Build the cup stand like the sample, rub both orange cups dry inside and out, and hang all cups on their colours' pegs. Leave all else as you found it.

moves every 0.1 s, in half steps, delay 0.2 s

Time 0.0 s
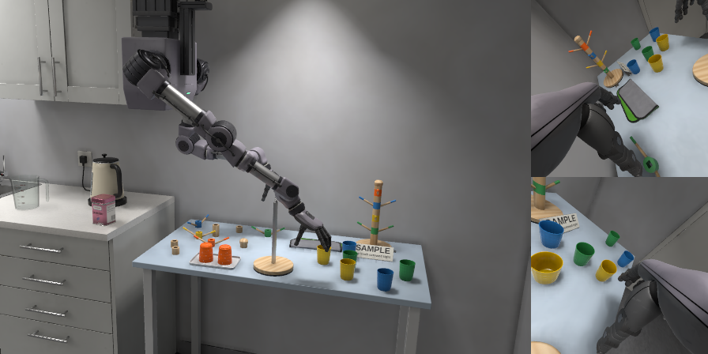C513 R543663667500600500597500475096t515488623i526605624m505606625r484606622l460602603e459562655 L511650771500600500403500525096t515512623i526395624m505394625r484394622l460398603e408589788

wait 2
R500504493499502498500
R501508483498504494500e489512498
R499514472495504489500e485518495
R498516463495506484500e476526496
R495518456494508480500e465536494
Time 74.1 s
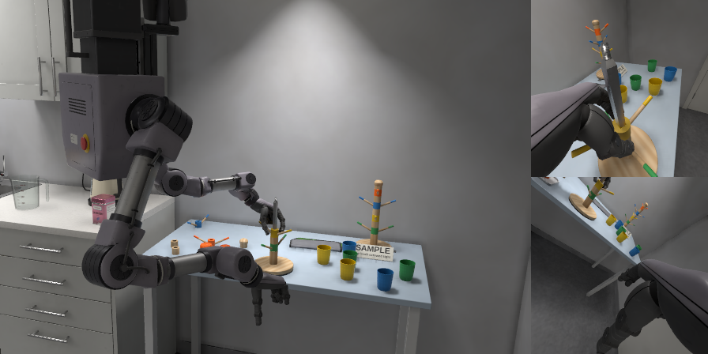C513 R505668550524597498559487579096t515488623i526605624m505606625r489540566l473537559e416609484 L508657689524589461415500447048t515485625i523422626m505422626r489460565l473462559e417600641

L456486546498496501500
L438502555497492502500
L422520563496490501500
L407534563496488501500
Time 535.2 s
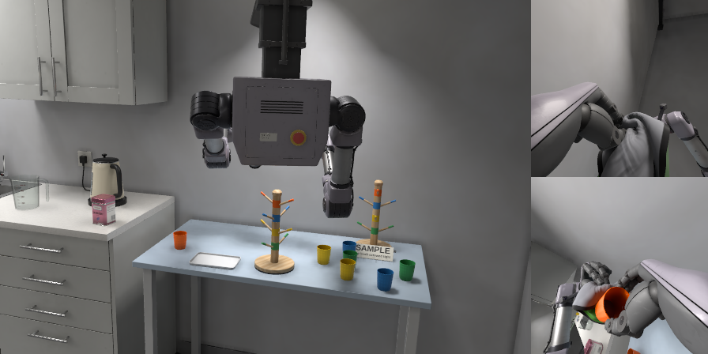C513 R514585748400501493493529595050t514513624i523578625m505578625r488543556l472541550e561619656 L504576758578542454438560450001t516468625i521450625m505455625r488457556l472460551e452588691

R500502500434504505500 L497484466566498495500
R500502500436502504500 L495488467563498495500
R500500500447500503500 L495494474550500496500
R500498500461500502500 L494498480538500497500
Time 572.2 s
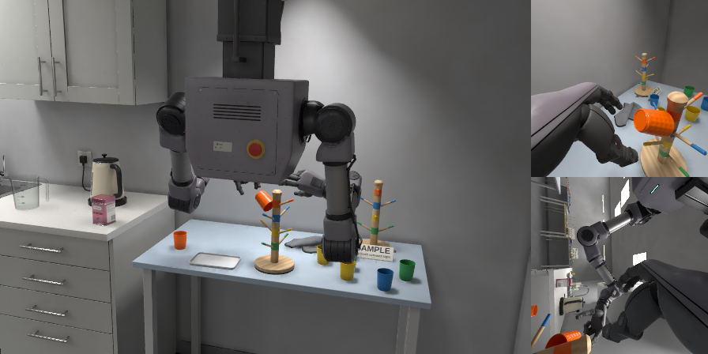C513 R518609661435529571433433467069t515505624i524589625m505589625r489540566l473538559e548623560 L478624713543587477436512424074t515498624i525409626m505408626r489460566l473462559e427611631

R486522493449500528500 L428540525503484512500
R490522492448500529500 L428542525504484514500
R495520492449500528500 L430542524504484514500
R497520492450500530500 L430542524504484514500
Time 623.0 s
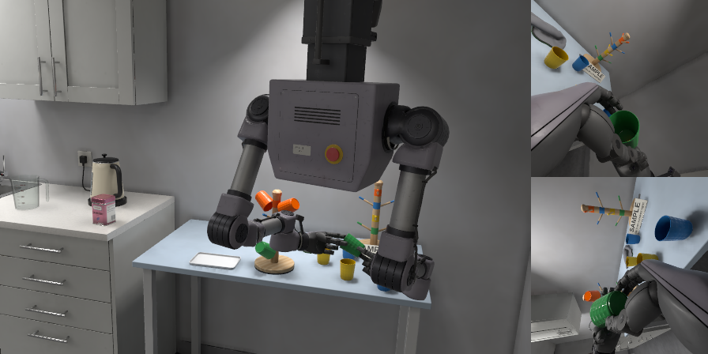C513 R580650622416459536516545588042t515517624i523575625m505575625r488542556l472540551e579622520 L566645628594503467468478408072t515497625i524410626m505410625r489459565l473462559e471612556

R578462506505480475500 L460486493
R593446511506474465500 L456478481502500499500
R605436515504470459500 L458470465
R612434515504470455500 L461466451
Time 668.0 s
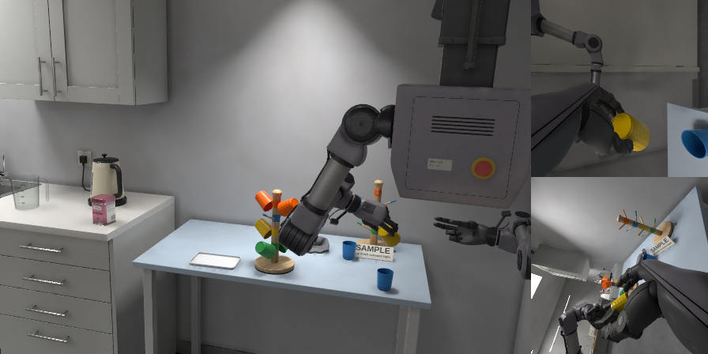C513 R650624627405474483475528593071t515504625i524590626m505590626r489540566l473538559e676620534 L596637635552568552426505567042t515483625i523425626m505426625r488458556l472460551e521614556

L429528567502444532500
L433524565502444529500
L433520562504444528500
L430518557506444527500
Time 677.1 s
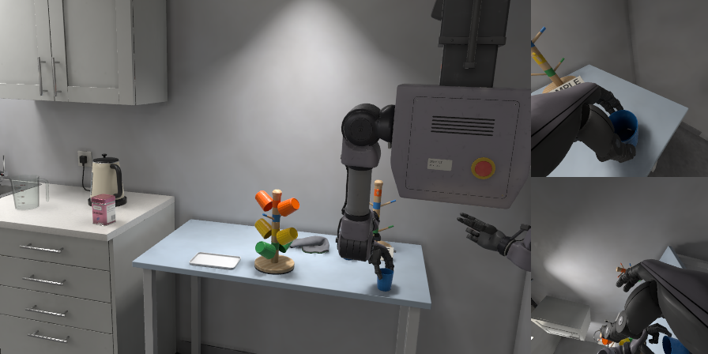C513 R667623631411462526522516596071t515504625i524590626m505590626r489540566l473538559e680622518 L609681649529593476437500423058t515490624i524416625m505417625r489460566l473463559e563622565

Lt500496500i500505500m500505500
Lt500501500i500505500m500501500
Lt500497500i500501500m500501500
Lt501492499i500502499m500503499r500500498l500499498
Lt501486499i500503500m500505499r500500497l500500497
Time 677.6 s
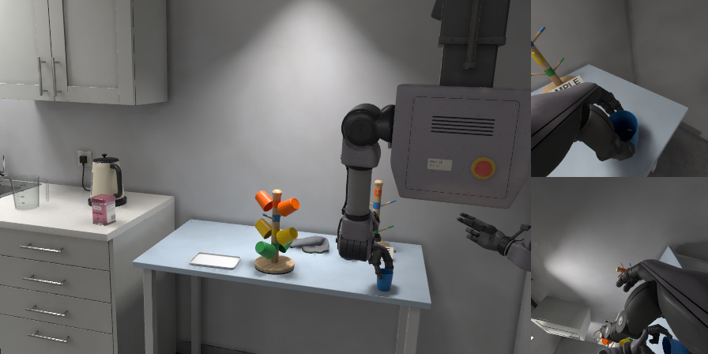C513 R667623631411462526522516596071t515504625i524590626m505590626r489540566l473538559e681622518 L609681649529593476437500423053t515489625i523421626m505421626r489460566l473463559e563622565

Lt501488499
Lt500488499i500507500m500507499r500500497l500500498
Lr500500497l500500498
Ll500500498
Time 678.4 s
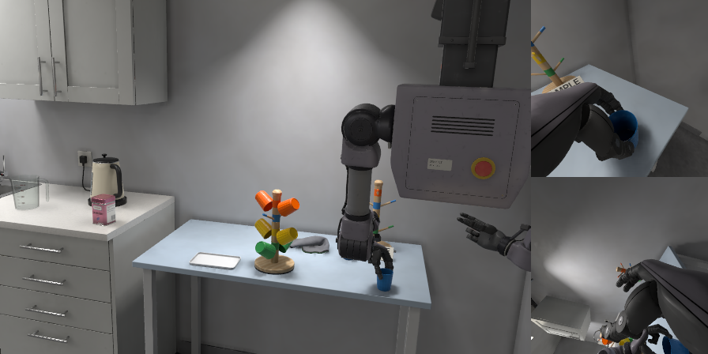C513 R667623631411462526522516596071t515504625i524590626m505590626r489540566l473538559e680622518 L609681649529593476437500423050t515487624i523421626m505421626r489460560l473462554e563622565

R489494505t500501500i500499500m500499500r500499500l500499500 L513420498498500487500
R489494505t500503500m500498500r500500499 L524408496495500477500r500499499l500499498
R492496503t500497500m500501500r500500501 L538408492492502465500
R494496502 L548408490490502452500
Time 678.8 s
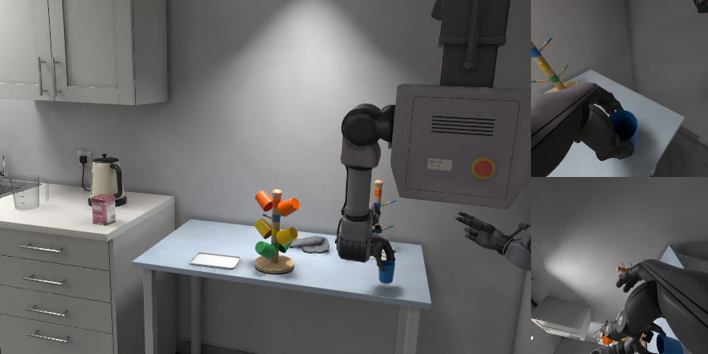C513 R666622632411462526522516596067t515507625i524589626m505588626r489540565l473538559e678622519 L611669649535591476437504422050t515487624i523421626m505421626r488459557l473462553e561623563

R497498502500502500500 L555410486487502444500r500499499l500499499
L558410483485502440500
L560410482484504439500
R500500500 L560406482481504438500
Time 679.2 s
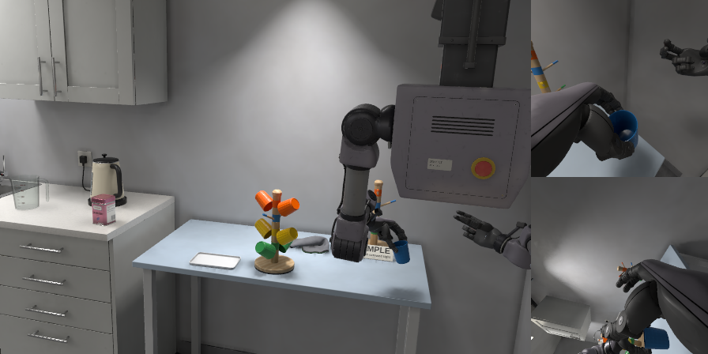C513 R664621633412462527522516596070t515504625i524589626m505589626r489540566l473537559e677623519 L622649646562572469440519422050t515487624i523421626m505421626r488458556l472460551e557622564

L554406484480504439500
L550410484481502441500
L542420487482502447500
L534432490483502456500
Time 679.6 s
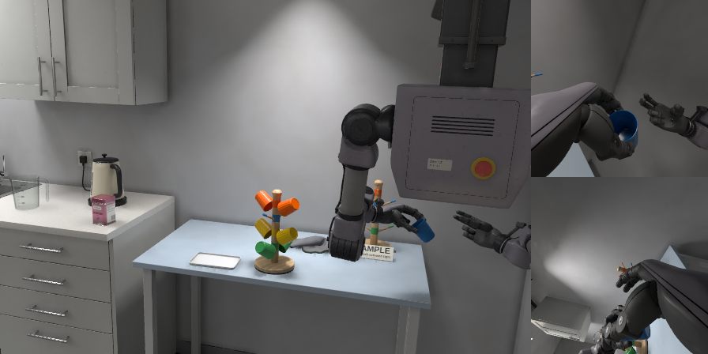C513 R664621633412462527523516596070t515504625i524589626m505589626r489540566l473537559e677623519 L635628642585536460449533421050t515487624i523421626m505421626r488457556l472460550e557622565

L524450494488502470500
L515468497492502481500
L507484500496502491500
L503494501499500496500
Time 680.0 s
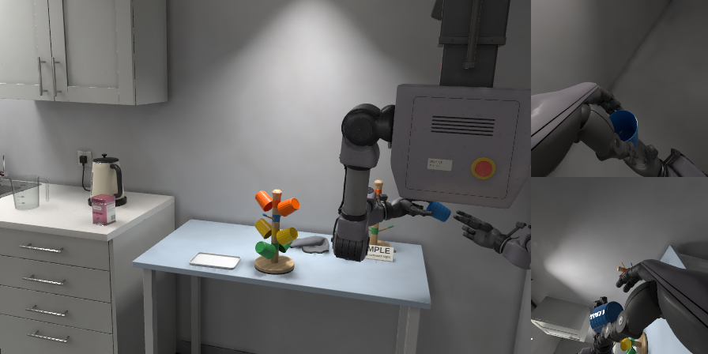C513 R664621633412462527523516596070t515504625i524589626m505589626r489540566l473537559e677623519 L642614640590507457457538418050t515487624i523421626m505421626r488457556l472460550e560622565

L502500499499500498500
hold
hold
hold
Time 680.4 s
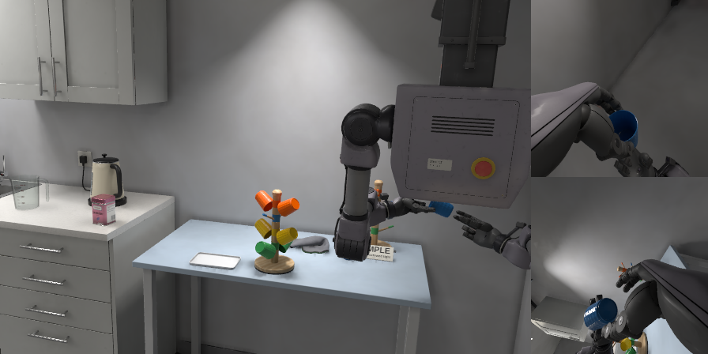C513 R664621633412462527523516596070t515504625i524589626m505589626r489540566l473537559e677623519 L642612640590504456458538418050t515487624i523421626m505421626r488457556l472460550e561622565

R486494504500498500500t500502500i500499500m500497500
R472488509501498502500t500503500i500497500m500495500
R464484511501498502500
R464486511t500503500i500497500
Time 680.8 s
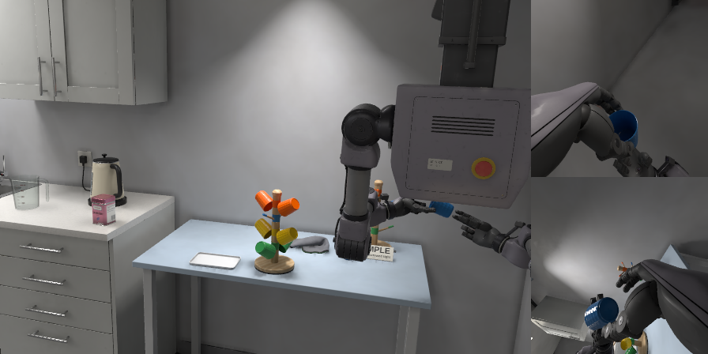C513 R662620633411462526522516596067t515505625i524588626m505587626r489540566l473537559e675623520 L642612640590504456458538418050t515487624i523421626m505421626r488457556l472460550e561622565

R473490510t500500499i500501500
R483492506t500505500i500499500m500497500r500500499l500500499 Lt502488499
R492496503t500501500i500499500m500500499r500500501l500500501
Rt500503500i500500499m500499499r500500501
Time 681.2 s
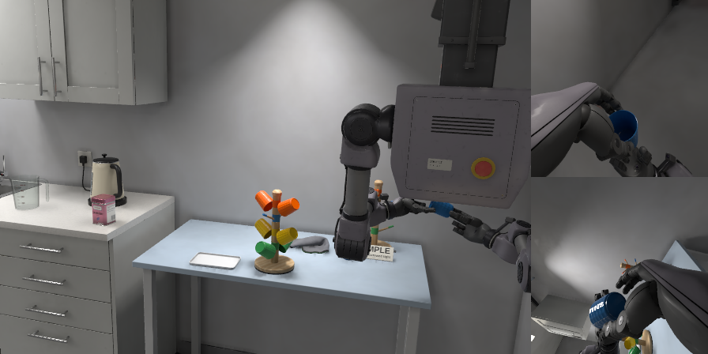C513 R656618635412461526521516596062t515508624i524587626m505584626r489540566l473537559e669623521 L642612640590504456458538418050t515487624i523421626m505421626r488457556l472460550e561622565

Rt500499500i500498500m500502500r500500501l500500501
Ri500499500
Rt500501500i500498500m500499500
R498500501t500505500i500496500m500495500
Ri500496500
R497498502t500505500i500495500m500495500
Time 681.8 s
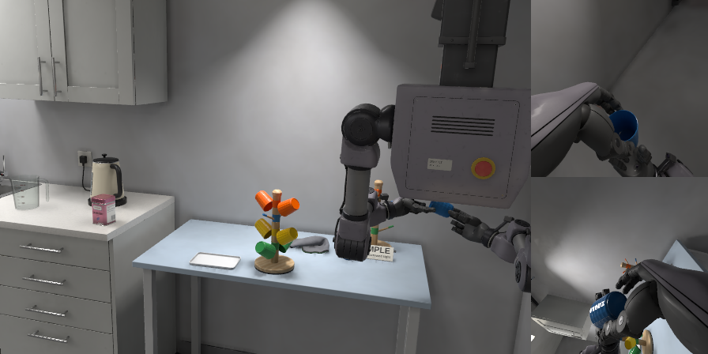C513 R656618635411461526521516596059t515510624i524584625m505584625r489540567l473537560e668623521 L642612640590504456458538418050t516487625i523421626m505421626r488457556l472460550e561622565

R496498501t500504500i500495500m500495500
Rt500504500i500495500m500495500
Rt500499500i500495500m500495500
Ri500495500m500500501
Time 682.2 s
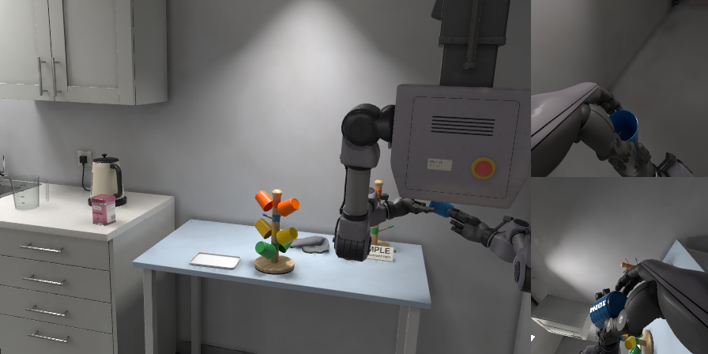C513 R655617636411461526521516596047t515515625i523578626m505577625r489540567l473537560e668623521 L642612640590504456458538418050t516487625i523421626m505421625r488457556l472460550e561622565

Ri499494500m500501500
Rt500503500i500499500m500499500
Rt500509499i500497499m500496499r500500498l500501498
Rt500514498i500495498m500493498r500500497l500500497
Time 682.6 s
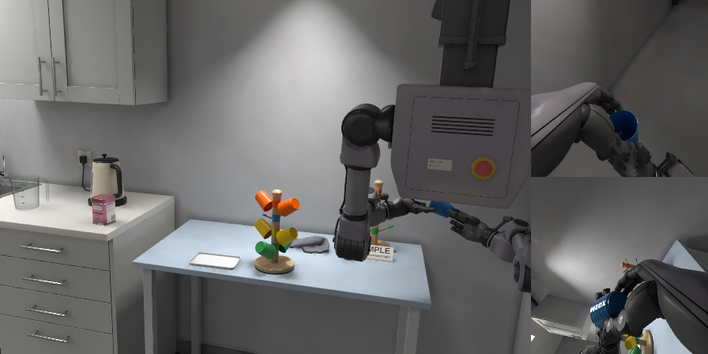C513 R655617636412461526521516596047t515513625i523574626m505576626r489540567l473537560e668623521 L642612640590504456458538418050t516487625i523421626m505422626r488457556l472460550e561622565

Rt501513498i499493498m500493498
Rt501513498i499492499m500492498r500500497l500500498 Lt500487499
Rr500500497l500500498
Rl500500498
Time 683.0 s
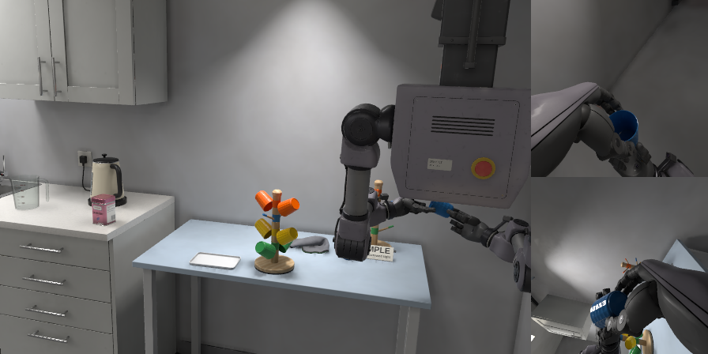C513 R655617636411461526521516596043t515516624i523574625m505574625r489540563l473537557e668623521 L642612640590504456458538418050t516487625i523421626m505422625r488457556l472460550e561622565

Rr500500497l500500498 Lt500491499i500504499m500504499
Lt500497500i500501500m500501500
Rm500493498r500501497l500501498 Lt501500500i500499500m500499500
Lt500501500
Li500499500m500499500
Rr500501498l500501498 Lt500501500i500499500m500499500
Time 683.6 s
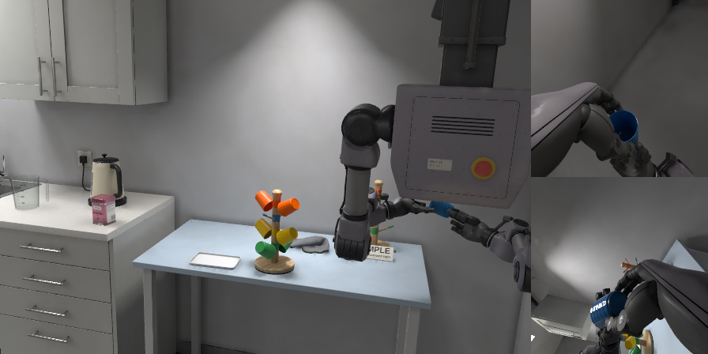C513 R655617636411461526521516596043t515516624i523574625m505574625r488541559l473538554e668623521 L642612640590504456458538418053t515488625i523420626m505421626r488457556l472460550e561622565

Lt500503500i500497500m500497500
Lt500506500i501493500m500493500r500501503l500501503
Rr500501499l500501499 Lt500508500i501491500m500491500r500501505l501502505
Lt500505500r500501505l501503506
Lt500502500r500501506l500501505
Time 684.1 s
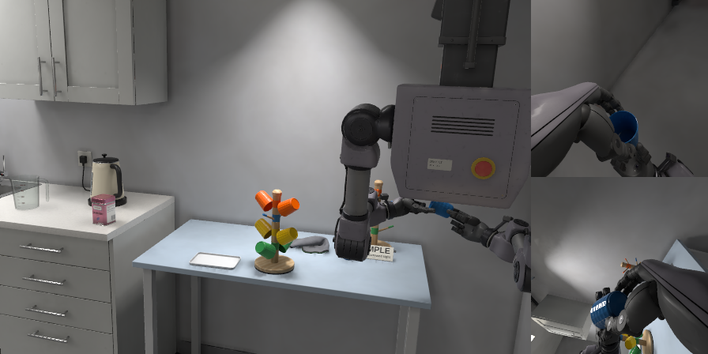C513 R655618636411461526521516596043t515516624i523573625m505574625r488542556l472539552e668623521 L642612640590504456458538418062t515493625i524416626m505416626r488458557l472461552e561622565

Lr500501505l500500504
L498498501r500501504
R507500500 L489494505
R512500500502498499500 L478488510r500501501l500500501
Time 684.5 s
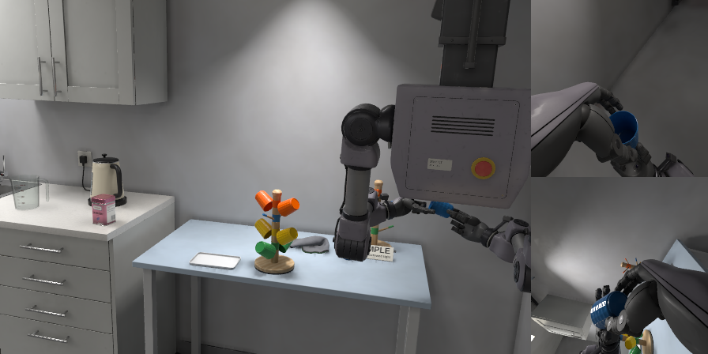C513 R655618636411461526521516596043t515516624i523573625m505574625r488543556l472540551e668623521 L642612640590504456458538418071t515496625i524411626m505411626r489459564l473462558e561622565

R516490502501496494500 L472476511
R515476509501496490500 L473460510
R515458516501494483500 L478440510
R514446522500494478500 L483426506
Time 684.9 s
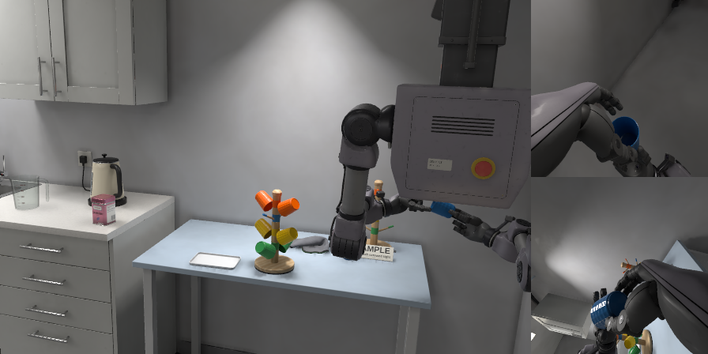C513 R657616636410463524520515597043t515516624i523573625m505574625r488543556l472540551e671623523 L638609641590504456458538418071t515496625i524410626m505411626r489460566l473462559e555622567

R512440526499494477500 L491424504
R508444523497496478500 L496432501
R505456518499498484500 L497448499
R503470512501500490500 L497466499
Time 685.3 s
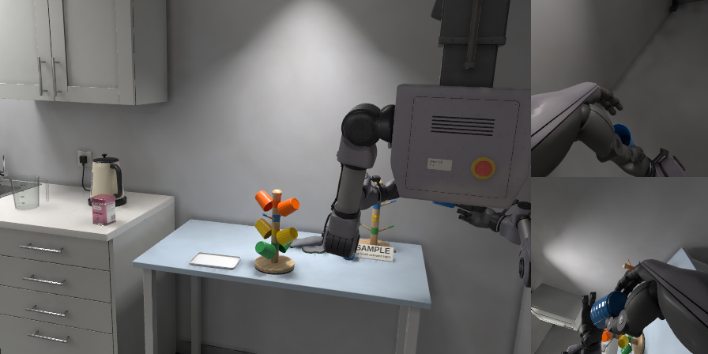C513 R660606640405477520518512598043t515516624i523573625m505574625r488543556l472540551e674622529 L635594642590504456458538418071t515496625i524410626m505411626r489460566l473462559e553621570

R502486506 L499482498
hold
R500500500500500500500
hold
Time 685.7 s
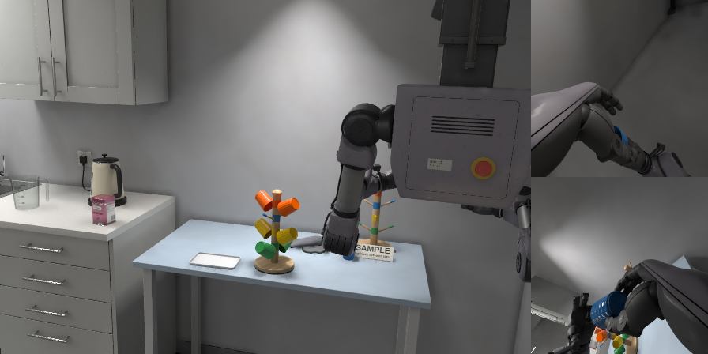C513 R660601642403484520518511598043t515516624i523573625m505574625r488543556l472540551e674621532 L634588642590504456458538418071t515496625i524410626m505411626r489460566l473462559e553621571

hold
B502501505
B507501515
B512501526
B516502536
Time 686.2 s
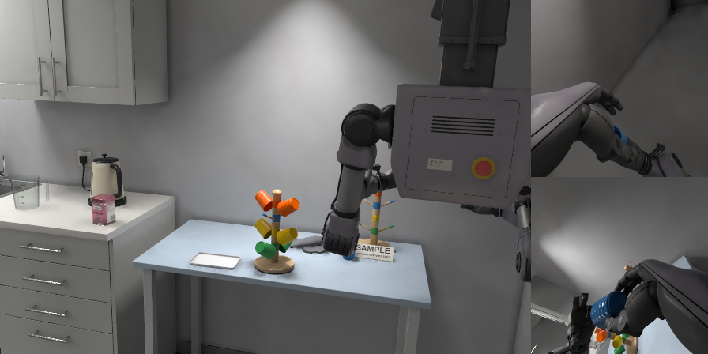C513 R658601644403484518517511598043t515516624i523573625m505574625r488543556l472540551e674621534 L633588643591504458460538417071t515496625i524410626m505411626r489460566l473462559e552621571

B520503546
B524503556
B528504564
B531505570
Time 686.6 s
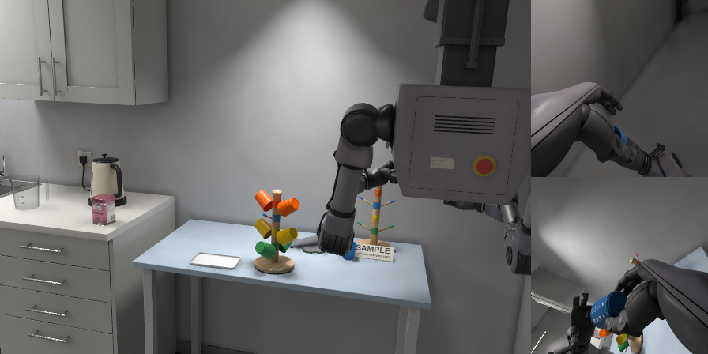C513 R644601657402484506504511599043t515516624i523573625m505574625r488543556l472540551e673621550 L618588653595504470470538412071t515496625i524410626m505411626r489460566l473462559e548621571

R498500501 B533505575
B535505580
B535506581
R502500499499500498500 B536506584
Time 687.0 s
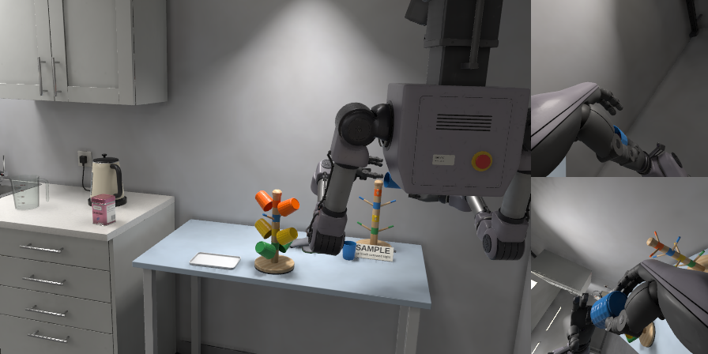C513 R616601675403484485483511598043t515516624i523573625m505574625r488543556l472540551e668621577 L592588666599504491490538408071t515496625i524410626m505411626r489460566l473462559e541621571

B536506583
R500500500 B536506581
B535506579
B532505574
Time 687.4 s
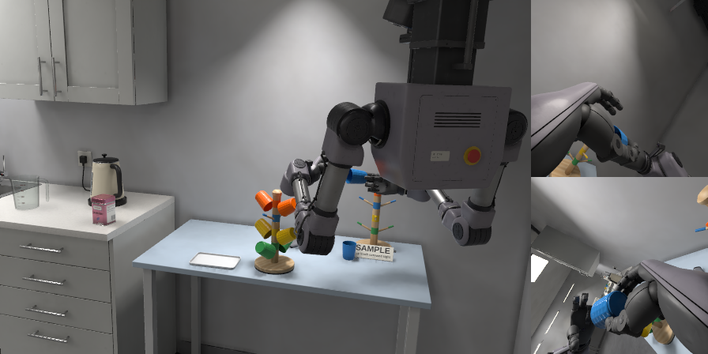C513 R581601688409484462460512591043t515516624i523573625m505574625r488543556l472540551e655621605 L560588673599504515512538408071t515496625i524410626m505411626r489460566l473462559e533621568

B529504567
B526503560
B522503551
B519503544
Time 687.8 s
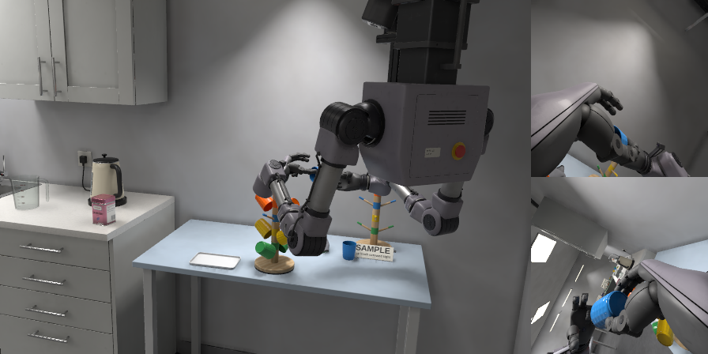C513 R547601692419484443441511580043t515516624i523573625m505574625r488543556l472540551e639621625 L530588673593504536532538413071t515496625i524410626m505411626r489460566l473462559e527621565

B515502533
B510501522
B505500511
hold
